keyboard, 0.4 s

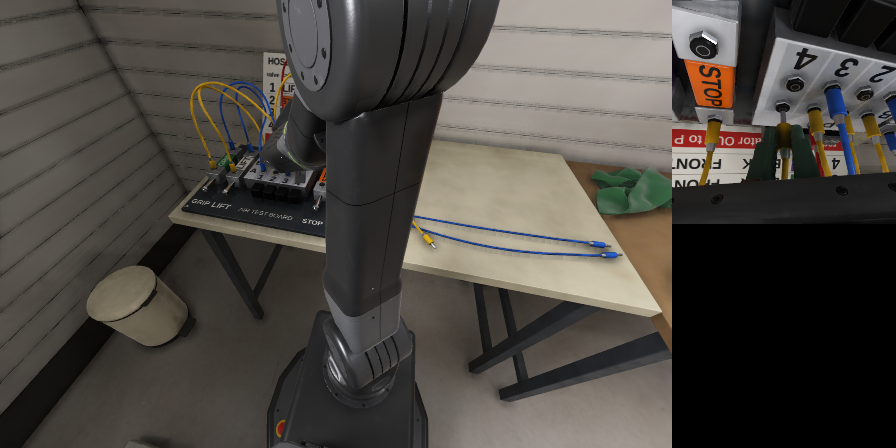R -92 408 620, -8 76 64, -99 0 -12, 13. Base. Head 13 48. Camera 506, 0 74 67, 100 0 0

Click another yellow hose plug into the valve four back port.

> f11 x13
